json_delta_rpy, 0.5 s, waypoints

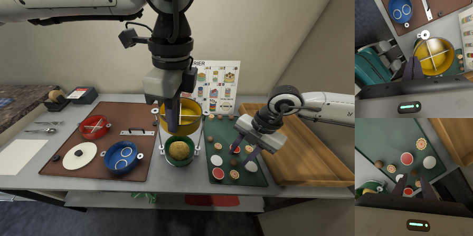R 370 -237 71, -7 10 -99, -78 -63 0, 46. L 362 10 260, 0 0 -100, 95 -30 0, 4. Base. Head 0 45. Camera 151 0 503, 71 0 -71, 0 -100 0

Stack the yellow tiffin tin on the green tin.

{"right": {"position": {"x": 0.0, "y": -0.1, "z": 0.0}, "rotation": {"roll": -0.1, "pitch": 0.0, "yaw": 0.1}}, "left": {"position": {"x": 0.6, "y": -3.1, "z": -13.9}, "rotation": {"roll": -0.2, "pitch": 0.0, "yaw": 1.4}, "grip": 0.00}}
